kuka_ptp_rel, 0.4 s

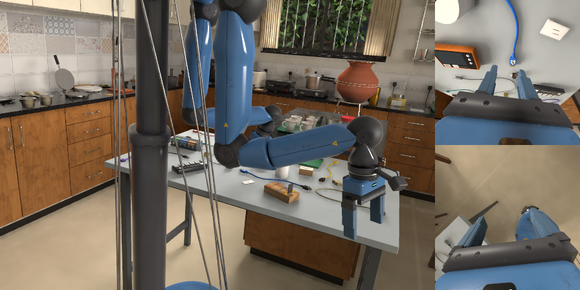R joints 37 -5 119 1 -104 -148, 361 -422 164, 15 -9 -98, -93 -36 -11, 94. L joints 0 -10 107 -20 -106 112, 333 290 81, -18 33 -93, -90 -44 2, 44. Torso joints 788. Base. Camera -158 -1014 556, 23 93 -30, 97 -23 6

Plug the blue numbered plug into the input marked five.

L: PTP_REL {A1 -1.67, A2 1.36, A3 -4.01, A4 -0.40, A5 -1.74, A6 10.23}
